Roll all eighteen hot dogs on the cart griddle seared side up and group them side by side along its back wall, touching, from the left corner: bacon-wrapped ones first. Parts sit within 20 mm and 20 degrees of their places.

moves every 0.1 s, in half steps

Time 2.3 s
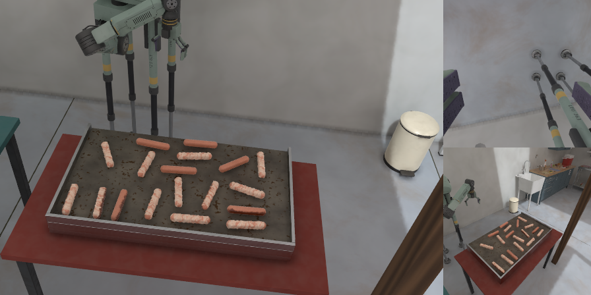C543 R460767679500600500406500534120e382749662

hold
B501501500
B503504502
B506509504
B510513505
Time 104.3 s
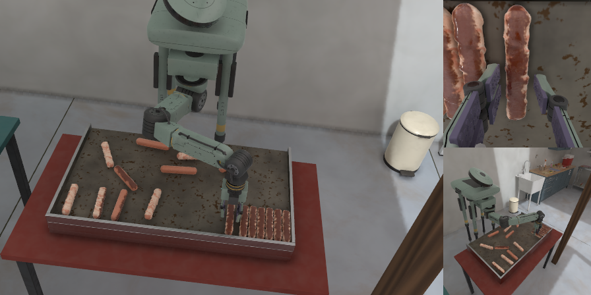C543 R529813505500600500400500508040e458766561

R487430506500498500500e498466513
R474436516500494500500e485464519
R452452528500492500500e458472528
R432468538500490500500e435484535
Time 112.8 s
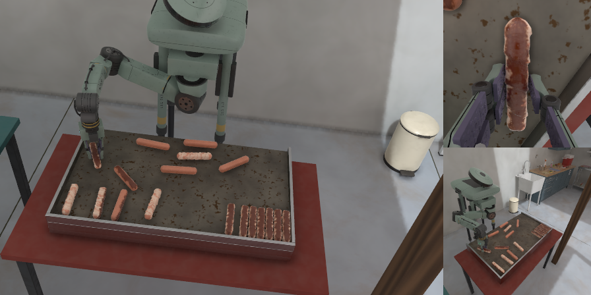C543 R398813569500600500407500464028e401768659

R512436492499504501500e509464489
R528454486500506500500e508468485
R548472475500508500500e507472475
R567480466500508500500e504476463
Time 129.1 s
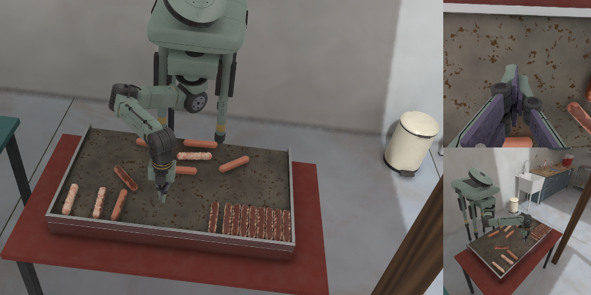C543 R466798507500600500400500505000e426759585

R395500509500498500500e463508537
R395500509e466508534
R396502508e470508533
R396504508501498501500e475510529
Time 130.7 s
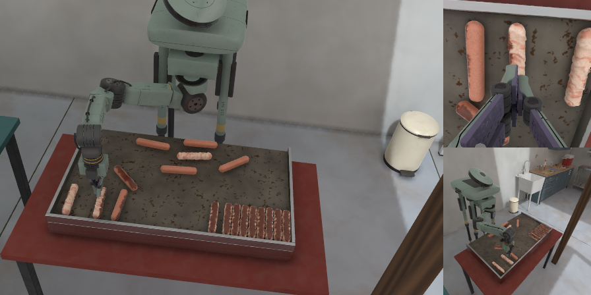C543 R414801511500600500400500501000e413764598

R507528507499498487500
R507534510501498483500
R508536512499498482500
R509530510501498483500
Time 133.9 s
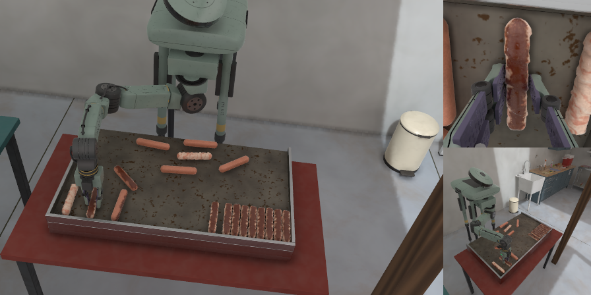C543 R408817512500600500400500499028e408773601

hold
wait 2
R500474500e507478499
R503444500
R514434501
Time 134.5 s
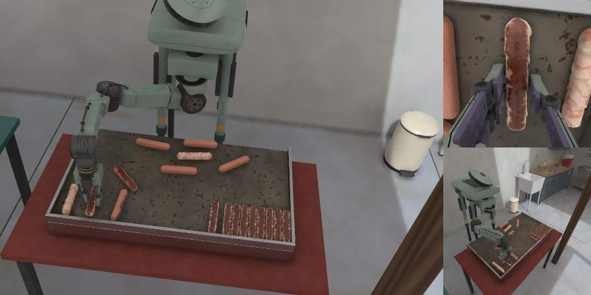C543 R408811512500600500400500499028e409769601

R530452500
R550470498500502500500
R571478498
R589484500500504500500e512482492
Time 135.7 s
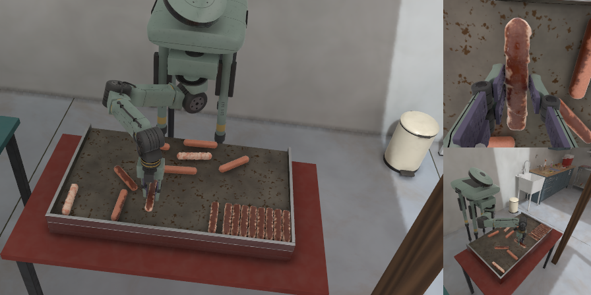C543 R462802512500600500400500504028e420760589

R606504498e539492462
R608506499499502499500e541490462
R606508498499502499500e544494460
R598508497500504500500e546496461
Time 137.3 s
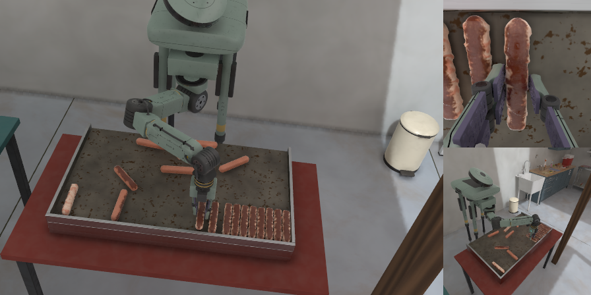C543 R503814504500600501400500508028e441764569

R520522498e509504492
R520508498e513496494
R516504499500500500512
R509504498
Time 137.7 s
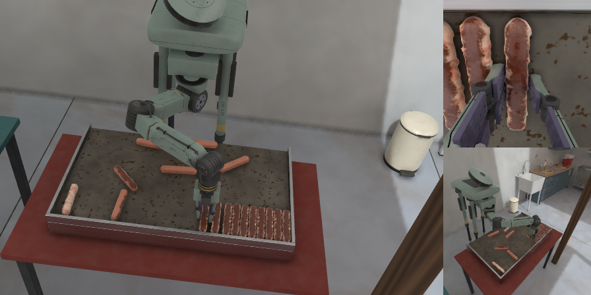C543 R506817504500600500400500508028e443765568

hold
hold
hold
hold
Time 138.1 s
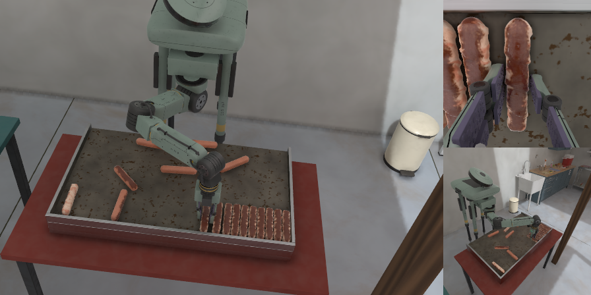C543 R507817504500600500400500508034e444765568

hold
hold
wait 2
R499500501
R496494501
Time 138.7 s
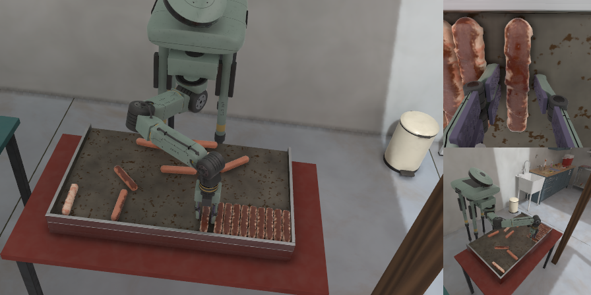C543 R507817504500600500400500508040e444765568

R496468501
R494440500500500500460
R486428502e505466512
R470436503e495468518
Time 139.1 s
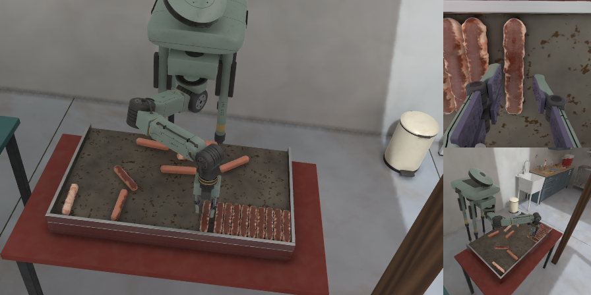C543 R505807504500600500400500508033e444761569

R446450503e476478524
R425468504e462490529
R404480504500498500500e449498536
R391488508e444500543
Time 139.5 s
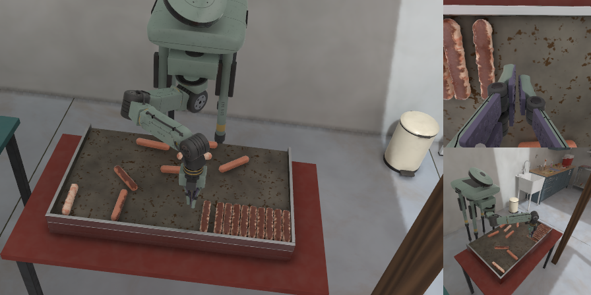C543 R491799505500600500400500507000e437758575

R386492509e444504543
R385494508e448502544
R385496508500498500500e453504540
R388498508e457506542
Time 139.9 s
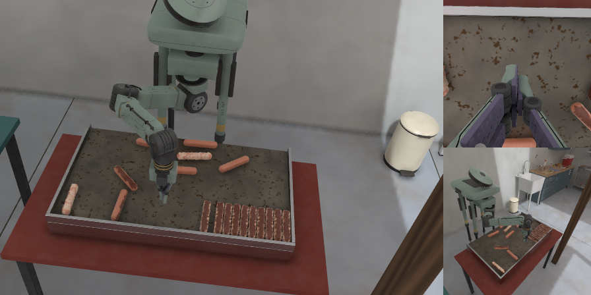C543 R468798506501600500400501506000e426758584

R385498508e461508538
R388498508e467508533
R385500508501498501500e472508531
R388500508e476508527
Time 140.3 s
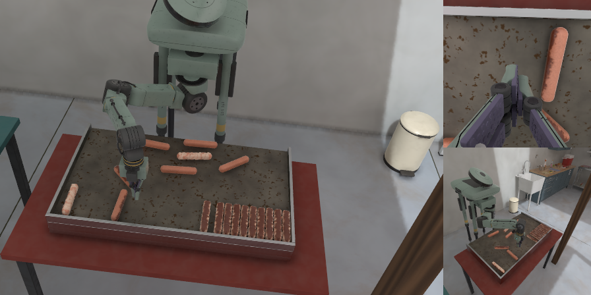C543 R444797508501600500400501505000e419760592

R385502508e478508526
R386502506e482508519
R388502508499498501500e484510515
R385504508e488508511
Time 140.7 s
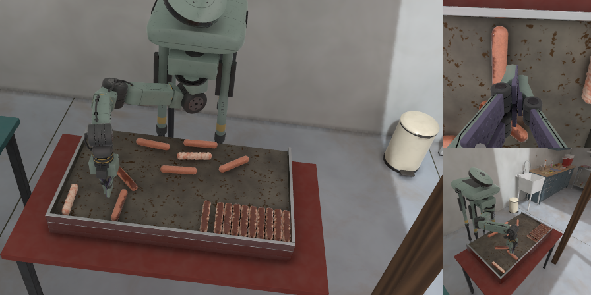C543 R420798509501600500400501504000e415762596

R388504508e493508507
R391506508e497506497
R398506507e502508490
R411506506501498501500e508508485
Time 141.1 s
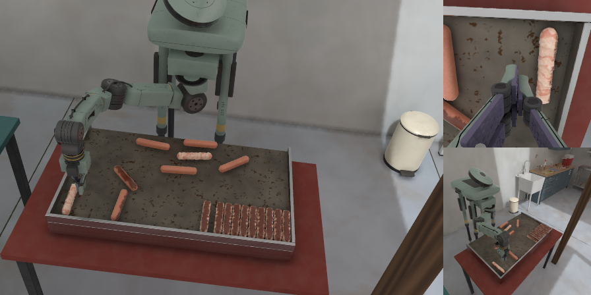C543 R397799511501600500400501504000e414764596

R436508504e508506488
R459510500
R480506499
hold
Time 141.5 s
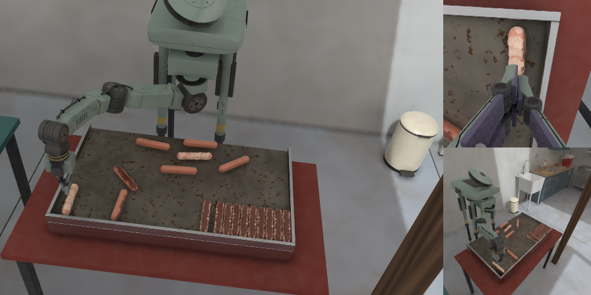C543 R387801512501600501400501503000e415765593

R501500499499500501500
R501500499
hold
R499502501
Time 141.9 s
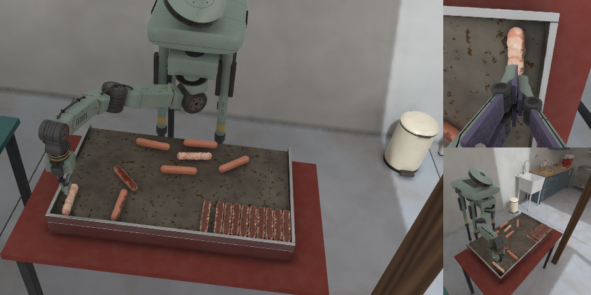C543 R387801511500600500400500503000e415765594

R498514504501500507500
R497528508501500516500
R494534511501500518500
R494534511499500517500
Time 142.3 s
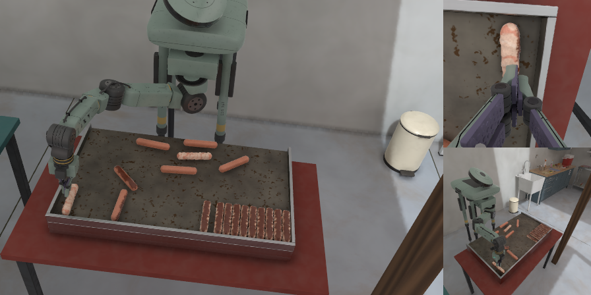C543 R386806513490599500401490503000e412766598

R494530508499500514500
R495528507501498513500
R497524506
R500522503500500503500
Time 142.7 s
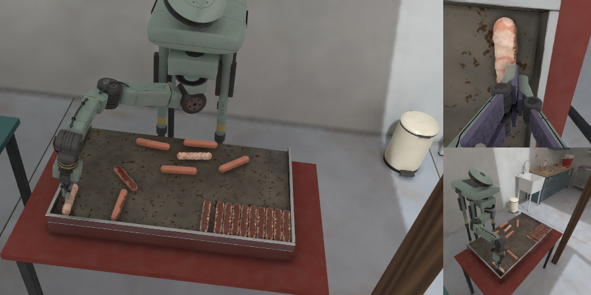C543 R386812515483598500402483502000e409768602

R503512500
R510508499
R528506498e500496503
R550508498e500492506
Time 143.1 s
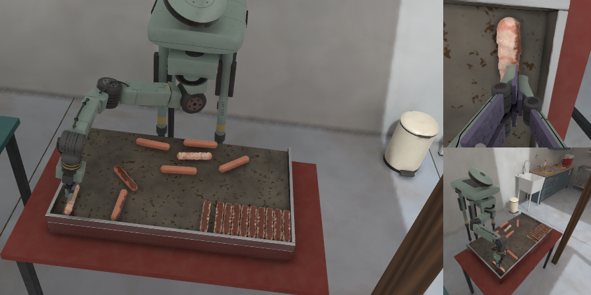C543 R389812514482598500402482503000e409768603

R552510498e500494503
R550510498e498500504
R528500498e501496499
R510484499500500497540
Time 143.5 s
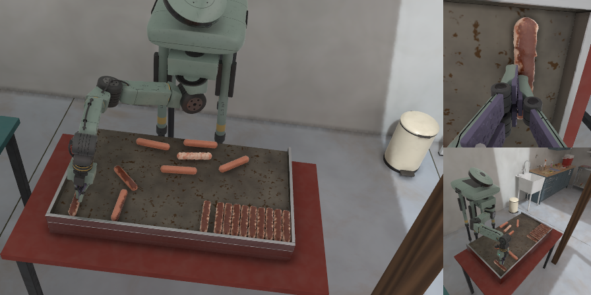C543 R397812514482598500402482503000e409766603

R494476503501500489540
R487476504499500482540
R481480506500500476538
R484480506500500476500
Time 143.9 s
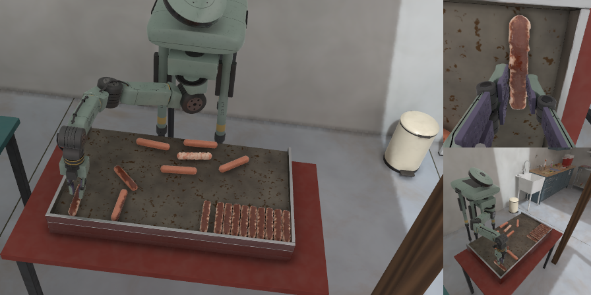C543 R395807515496600500400496503026e409767602

R490488504499500484500
hold
R500500500
hold
R500502500
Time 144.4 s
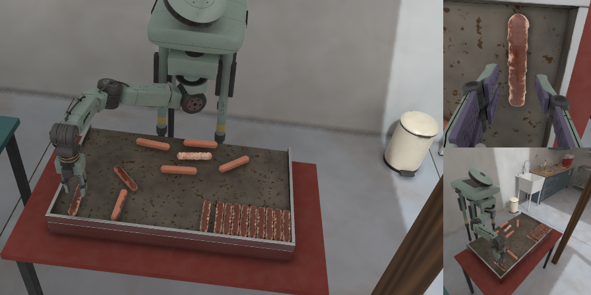C543 R394806515500600500400500503043e409768602

R499516496
R500532492
R500544492
R502544496500500500484e493516504
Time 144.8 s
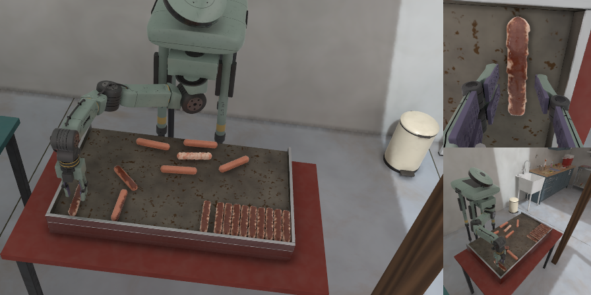C543 R394812514500600500400500503043e409771601

R500534500
R499524501
R500514500
R500506500
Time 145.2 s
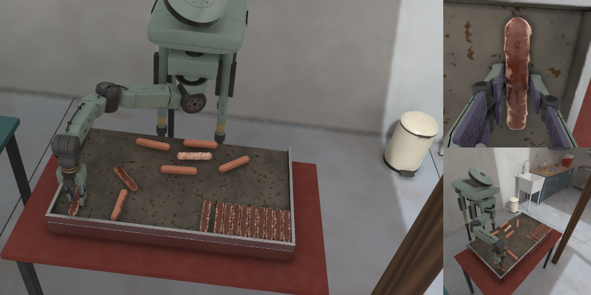C543 R394816514500600500400500503028e408772602

R500506500500500500497
hold
R500500500
R500474500
R503446500
R514438501
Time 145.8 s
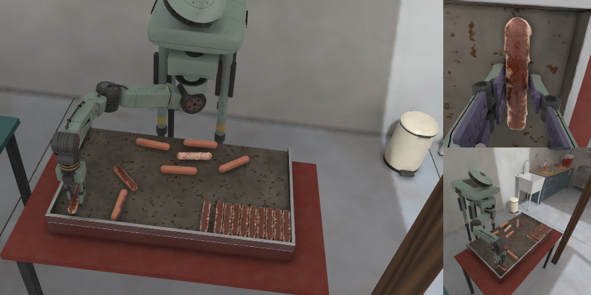C543 R394812514500600500400500503028e409770601

R530450500e511470498
R555468498e507474499
R577478498501502501500e506480503
R598484497e506486500
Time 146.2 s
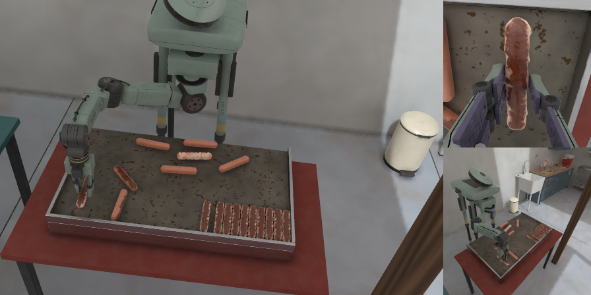C543 R404804514500600500400500503028e410765601

R612488495500502500500e509486495
R618490495e510488491
R618492495e513488485
R618494498501502499500e516490480
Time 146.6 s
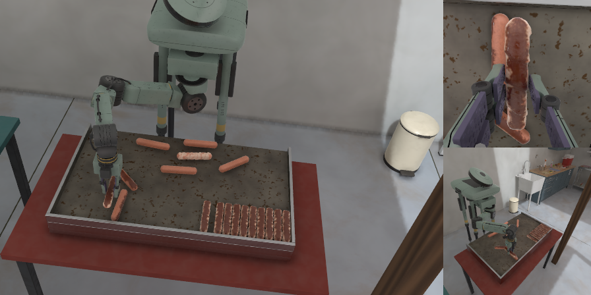C543 R428802513499600500400499504028e412762600

R616498497e521490475
R616498497e524492470
R618500495499502499500e527490467
R616502497e530490465
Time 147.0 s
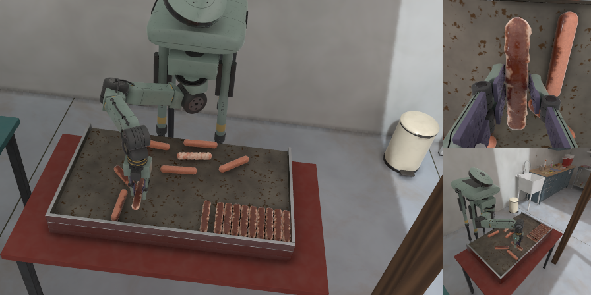C543 R452801513499600500400499506028e417760594

R618504498e534490460
R616506497501502499500e539494456
R611508496e542494457
R603510498e541496459
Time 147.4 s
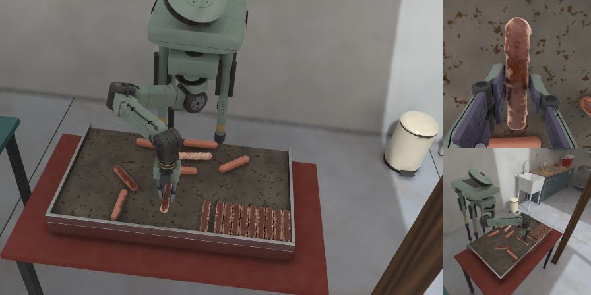C543 R475803512500600500400499507028e425759585

R592512497e540498464
R567516499500502500500
R543518499
R521512500
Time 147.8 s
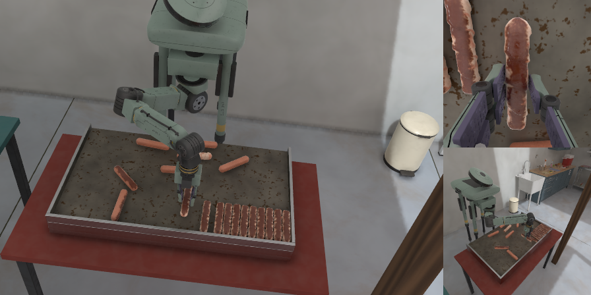C543 R490806512499600501400499508028e432759579

hold
R500500500499500499500
hold
hold
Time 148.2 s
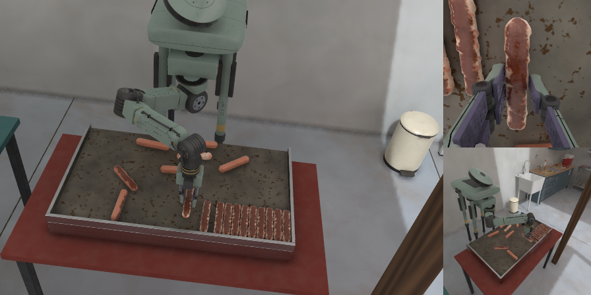C543 R491807512500600500400500508028e432759579

R518510475
R532522455
R529540460
R515550478e512520481
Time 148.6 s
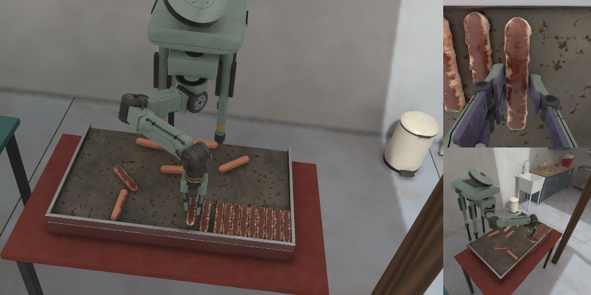C543 R496811505500600500400500508028e437762573

R512540492
R520522498
R520508501
R516504499500500500512
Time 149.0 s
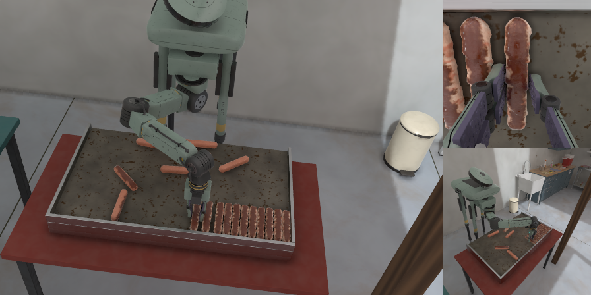C543 R499816505500600500400500508028e438764571

hold
hold
hold
hold
